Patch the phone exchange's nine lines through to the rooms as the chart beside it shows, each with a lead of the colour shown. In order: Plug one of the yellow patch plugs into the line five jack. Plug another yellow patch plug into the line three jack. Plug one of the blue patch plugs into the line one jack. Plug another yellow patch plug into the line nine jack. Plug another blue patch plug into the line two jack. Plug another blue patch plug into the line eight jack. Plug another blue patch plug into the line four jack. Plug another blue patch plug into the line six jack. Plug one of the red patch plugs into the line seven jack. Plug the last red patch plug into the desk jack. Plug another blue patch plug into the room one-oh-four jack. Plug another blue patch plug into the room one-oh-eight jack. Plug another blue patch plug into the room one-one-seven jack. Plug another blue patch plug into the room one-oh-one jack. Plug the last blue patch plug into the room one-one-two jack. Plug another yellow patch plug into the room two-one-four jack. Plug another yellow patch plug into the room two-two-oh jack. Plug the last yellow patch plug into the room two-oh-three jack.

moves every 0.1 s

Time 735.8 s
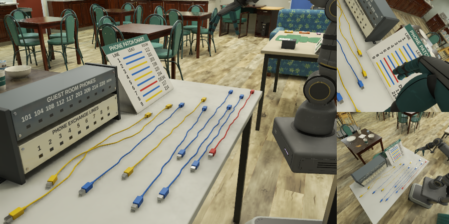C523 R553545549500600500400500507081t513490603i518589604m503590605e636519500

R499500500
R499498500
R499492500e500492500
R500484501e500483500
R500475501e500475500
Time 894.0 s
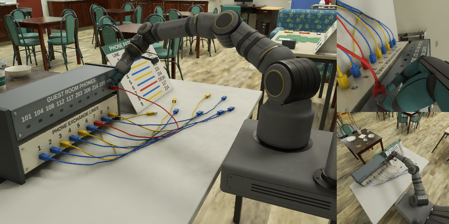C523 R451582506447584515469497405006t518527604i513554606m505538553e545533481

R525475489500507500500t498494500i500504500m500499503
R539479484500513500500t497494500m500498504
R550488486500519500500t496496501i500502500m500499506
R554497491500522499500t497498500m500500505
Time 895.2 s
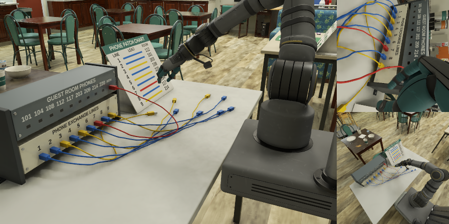C523 R497582512469584546415498447014t513521604i513558605m505537562e584503465

R549512519500524499500
R548512520500524499500e519494484
R548512520500524499500e519496486
R548512520500524499500e520499488
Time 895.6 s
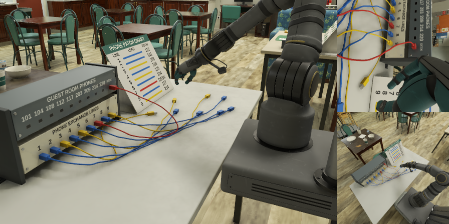C523 R514586519483584552404498472014t513521604i513558605m505537562e591501460

R548512520500524499500e522502490
R548512520500524499500e523505492
R547512520500524500500e523507493
R547512520500524500500e523508495
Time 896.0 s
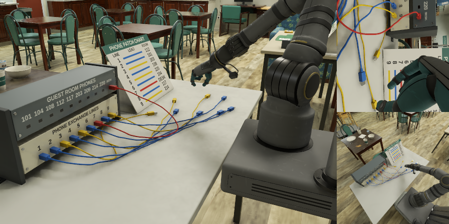C523 R530590525498584555400498499014t513521604i513558605m505537562e599503457

R547512520500524499500e523510496
R548512520500524499500e523511497
R548513520500524499500
R547515521500524499500
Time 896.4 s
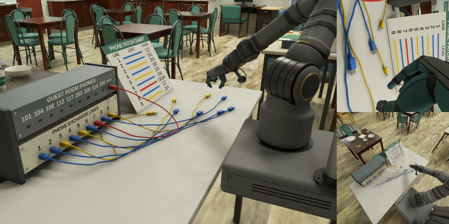C523 R547594532513584553403499526014t513521604i513558605m505537562e607506456

R544519520500524500500
R541524519500524499500
R532528515500522499500e526534514
R521530510500519499500
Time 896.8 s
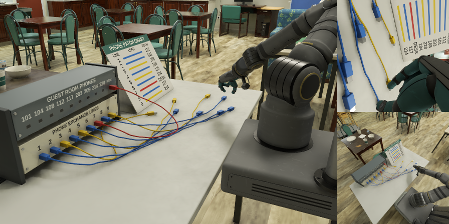C523 R560602538527584547414499550014t513521604i513558605m505537562e615514458

R510527505500514500500
R503521502500510500500
R500513501500506500500
hold
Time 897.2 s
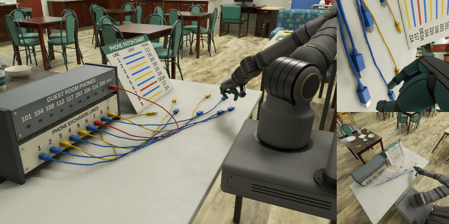C523 R562609539532584544420499560014t513521604i513558605m505537562e619523463

hold
hold
hold
R500507503
R501514506500499499500
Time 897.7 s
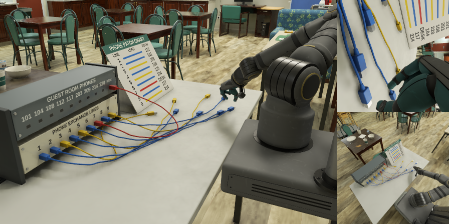C523 R562610539532584544420499560014t513521604i513558605m505537562e619524464

R502524509e506524512
R502529509500498499500
R501527507
R500521503500498500500
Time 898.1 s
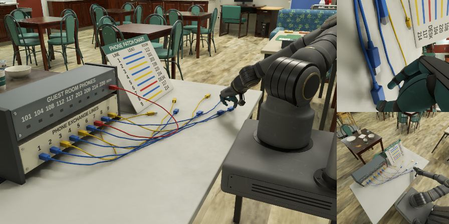C523 R563619542532584544419500559014t513521604i513558605m505537562e621532468

R499513501
hold
hold
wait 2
Rt500504500i500495500
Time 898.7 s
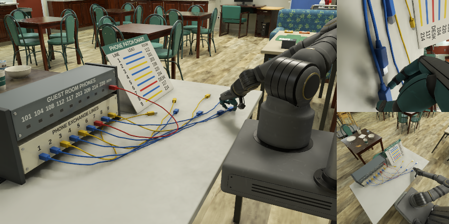C523 R563621542532584545419500558014t513521604i513558605m505537562e621535469

hold
Rt500504500i500495500
Rt499504500i500495500
Ri500495500
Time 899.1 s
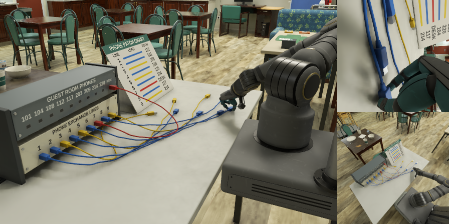C523 R563621542532584545419500558007t513525604i513553606m505537562e621535469

Rt499500500i500498500
Rt501504499i501495498
Rt501509497i501491496m500500497
Rt502510497
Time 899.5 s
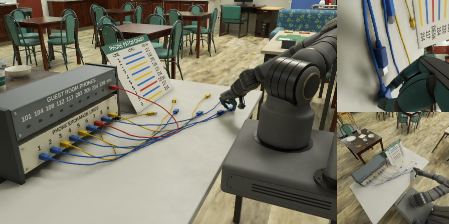C523 R563621542532584545419500558005t513526604i513550605m505537561e621535469

Rt501510497i501491497
Rm500500497
hold
Rm500500497
hold
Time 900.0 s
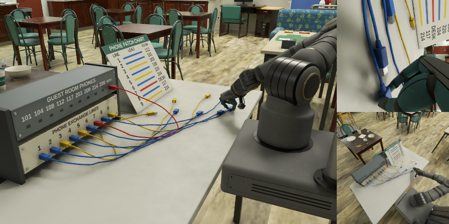C523 R563621542532584545419500558005t513526604i513550605m506537557e621535469

R499498500m500500498
R498492499500499500500
R497482497500498500500m500500498
R495469495500494500500e494470487
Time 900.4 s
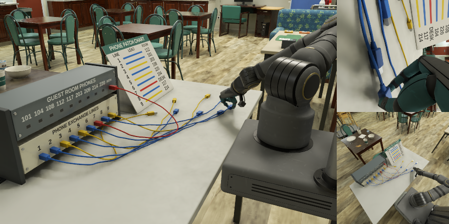C523 R563618541531584545418500557005t513526604i513550605m506537555e621532468

R491458492500490500500e489458480
R484449485500486500500m500501498e482448473
R476447477500483500500e474442468
R466453468500481499500e471448469
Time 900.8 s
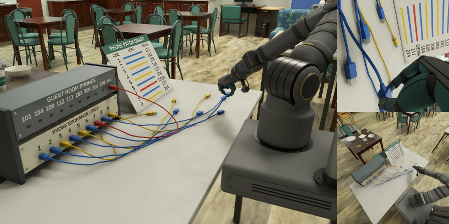C523 R557602536523584550410500543005t513527604i513550605m506538553e616517460

R457464462500480499500
R449476459499479500500
R445485459499479500500
R441491461499479500500
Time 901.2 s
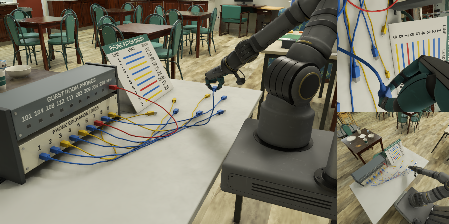C523 R541593523512584554402500521005t513527604i513550605m506538552e608505453

R439493462500479500500
R439493463500479500500
R439493462500479501500
R441493460499480500500
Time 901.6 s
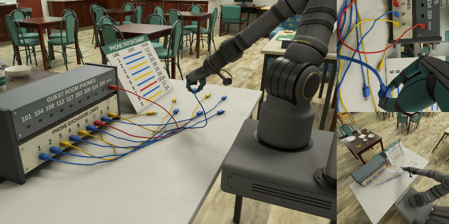C523 R520591511499584555400500498005t513527604i513550605m506538552e600502455

R442493458499481501500
R445493455500481500500
R448493451500481501500e478497507
R452493448500481500500e478497505
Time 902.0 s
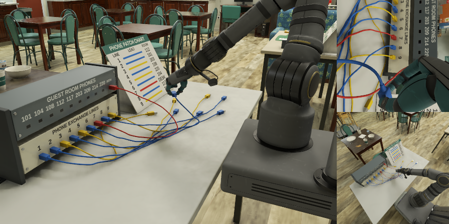C523 R502589496487584553403500477005t513527604i513550605m506538552e592500458

R455493446499482500500e478497503
R457493443499481500500e476496501
R459493442500481500500e475495498
R459493442500480501500e472495497
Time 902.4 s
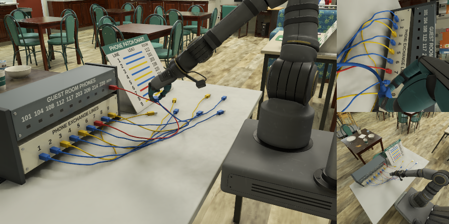C523 R488587477477584550410501457005t513527604i513550605m506538552e584499458

R459493443500480501500e468495495
R456493445499480500500t502510498
R454493446499480500500
R452492449499479500500e457498488
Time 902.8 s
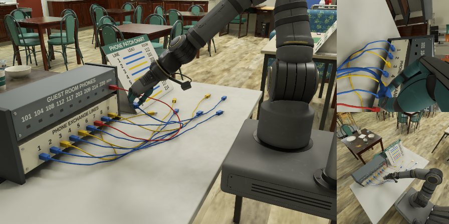C523 R473585458466584543422500437005t513527605i513551605m506538552e572497455

R450492450500479500500e455500486
R448492451500479501500e454503484
R447492451500480501500e454507486
R447492451500480501500
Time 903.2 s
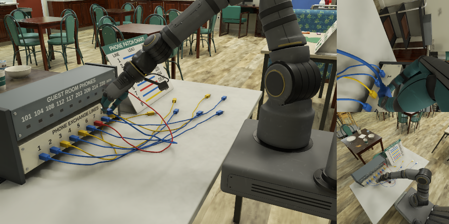C523 R456582442457584534438500421005t513527605i513551605m506538552e557497450

R446494454500480500500
R442497460500479500500
R439503470500480500500
R443509484500482500500
